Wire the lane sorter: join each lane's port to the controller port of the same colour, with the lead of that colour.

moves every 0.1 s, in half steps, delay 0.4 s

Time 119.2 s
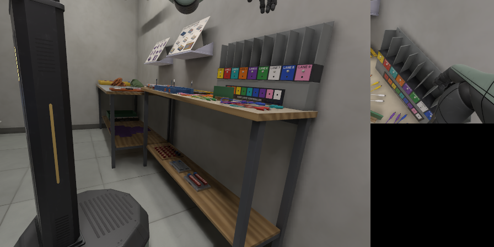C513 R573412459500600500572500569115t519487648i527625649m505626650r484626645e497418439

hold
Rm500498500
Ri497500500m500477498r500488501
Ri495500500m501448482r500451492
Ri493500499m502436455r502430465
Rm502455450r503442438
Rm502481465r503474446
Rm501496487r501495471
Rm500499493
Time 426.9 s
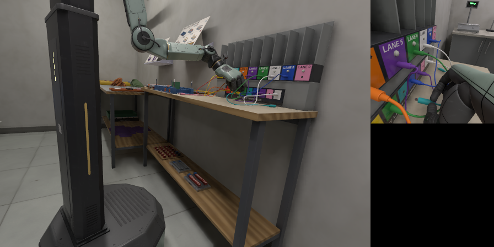C513 R576506489545586525549500413000t523543629i525565631m508554576r486552567e452453471

R512504504504504495500m500500501r500499501
R522504507507510488500
R520502508505508489500m500500502
R516502509
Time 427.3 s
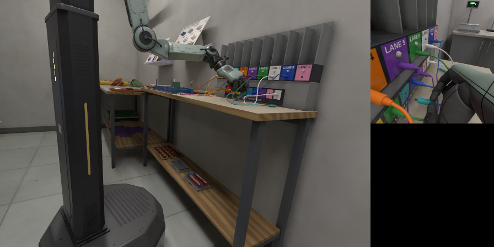C513 R576506489545586525549500413000t522543629i525566631m508554576r486552567e452453471

R517500510
R517498510
R516500509
R513500508
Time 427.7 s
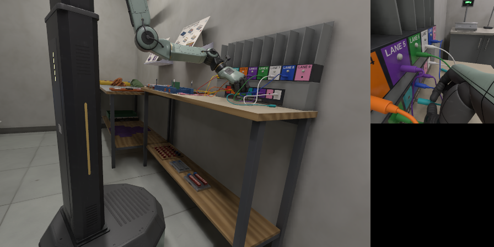C513 R581507490551582526544500410000t522542629i525565631m508554577r486551568e455452472

R509498506i501495497r500500501
R505498504t502506498i501494497m500500499
Rt502507497i501493496r500501500
Rt502508497r500501499
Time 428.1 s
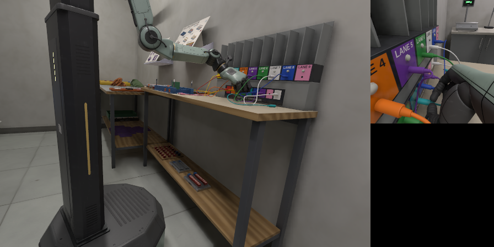C513 R584507492551582526544500410000t521543629i525565631m508554578r486551568e458451473

R502500503t502509496i502491495m500500499
R491500497r500500499
R478500488
R468500481
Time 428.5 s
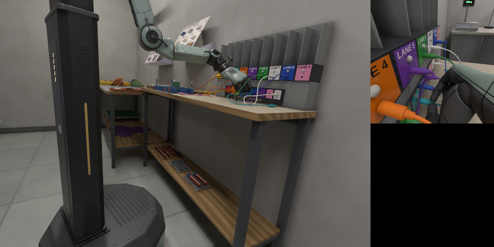C513 R584507492551582526544500410000t521543629i525565631m508554577r486552569e458451473

R466498482t501507497i501493496
R478498488t501504498i501496498
hold
Rm500500501r500500501
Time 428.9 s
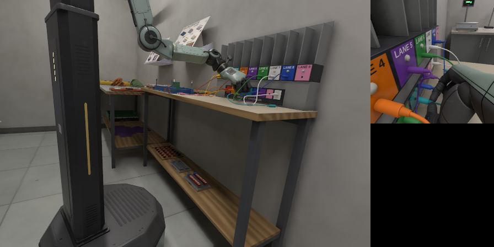C513 R581507490551582526544500410000t522544629i525564631m508554576r486552568e454453472

R503502501i500496498
hold
hold
hold
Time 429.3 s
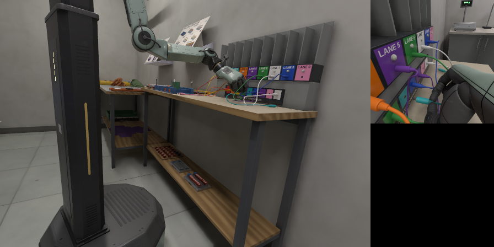C513 R577507488551582526544500410000t522544629i526564631m508554576r486552568e451453470

R501500502499502503500
R506502506497506507500
R514502510494508509500
R514502510496506508500
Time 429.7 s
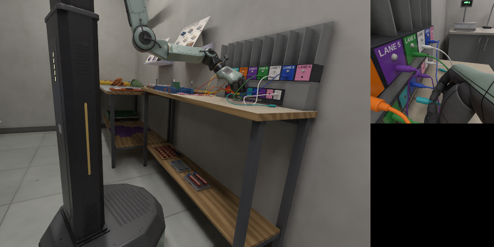C513 R577507488551582526544500410000t522544629i525564631m508554577r486552568e451453470

R513500508
R514500507
R517498508
R514498507
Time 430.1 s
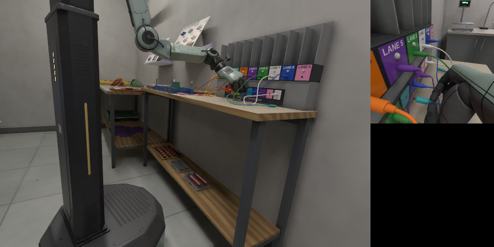C513 R579507490548585521541500409000t522544629i525564631m508554577r486552568e457452473

R513500508
R512498507m500500501r500499501
R509498506t502505498i501495497m500501500r500499500
R509500506t502506498i501494497m500500499r500500499
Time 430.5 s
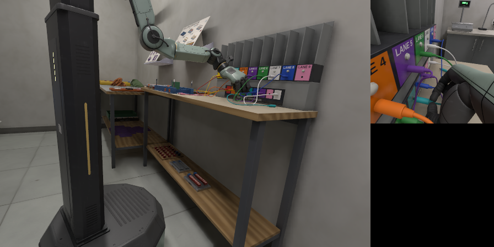C513 R582507491548585521540500408000t522544629i525564631m508554577r486552568e460451475

Rt502507497i501493496
Rt503508497i501492496m500500499
Rt503508496
Rt503511495i502489494
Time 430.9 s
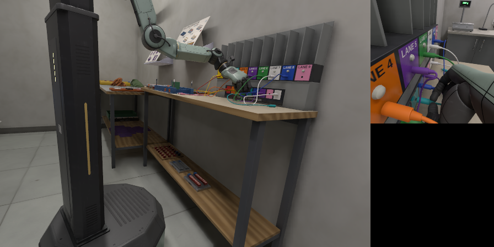C513 R584507492548585521540500408000t520544628i525564631m508554577r486551569e462450475

R507498507t505518490i504483489m500500502r500500501
R511496509t506525485i505477483m500500501
R517496515
R523496520m500500499r500500499
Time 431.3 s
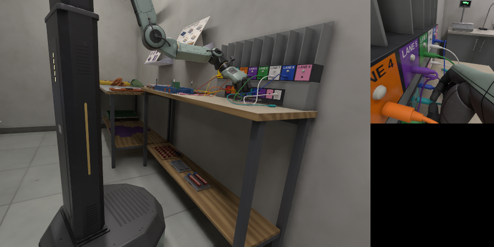C513 R584507492548585521540500408000t520545628i525564631m508554576r486551568e462450475

R527494523
R530494526
R530494526
R528494527
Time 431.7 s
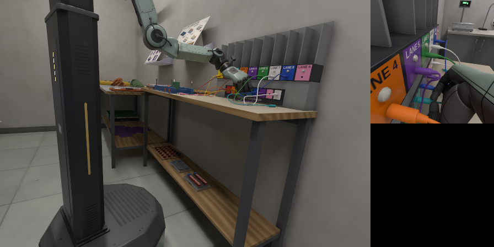C513 R585507492547586520539500408000t519548626i525565631m508554577r486551569e464449476

hold
hold
R528492531
R528490534
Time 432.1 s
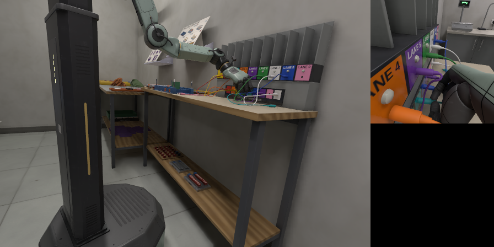C513 R585507492548586520538500408000t518548626i525565630m508554576r486551568e465449477

R530490533
R530490533
hold
hold
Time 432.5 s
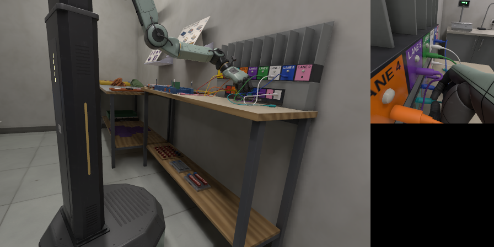C513 R585507493548586520538500408000t517549626i525566631m508554576r486551568e465448477

R518492524t508517490i505477485r500500501
R510492515t506507496i502488493m500499505r500498505
R504494509t504494501i500502498m500498509r500499506
R500496507t503490503i499508500m500499508r500497509
Rt504489503i499508500r500499508
Rt505488504i499506501m500500503
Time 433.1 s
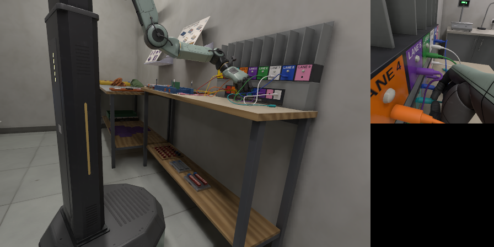C513 R585507493548585521539501408000t518549626i525566631m508554576r486551568e463449476

R506502506t506489503i500501500m500500503r500500502
R503504501t503494502
Rm500500503
hold
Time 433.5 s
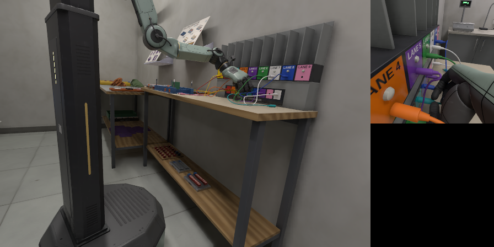C513 R585506493548585522540501408002t521542627i524574630m508552585r487548579e463449476

R499500503t501495501i499503500
R478494496499498498500
R451488485499494498500
R424482477500492500500t499501499i500501500
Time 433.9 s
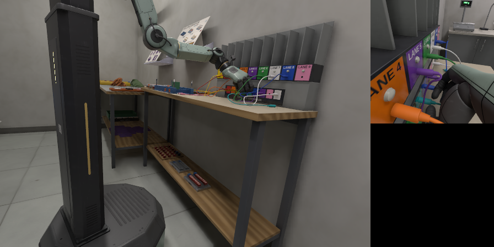C513 R585506493548585522541501409008t524536629i524574630m508552589r487548580e463449476

R410476474500490500500t498504499
R413464474502492499500
R424452474502494499500
R447446471
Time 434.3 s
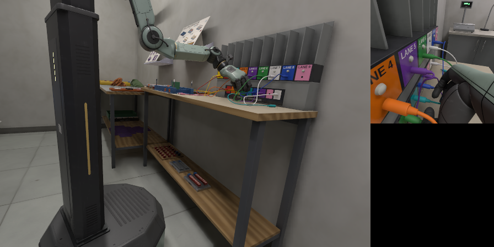C513 R578504491547585523543500410014t524532630i523577630m508552590r487548580e451453471

R469448465498500501500
R499462452499502503500
R526480439
R545490424498502501500
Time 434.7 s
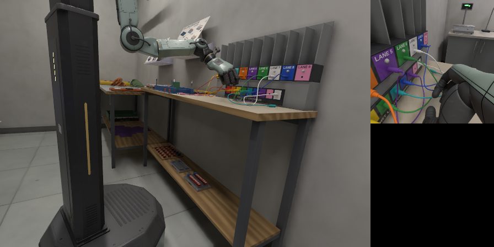C513 R559495485546585526548500412010t522535629i523577630m508552590r487548580e434456464

R554494415
R556496414498502501500
R556496414
R557496413498504501500
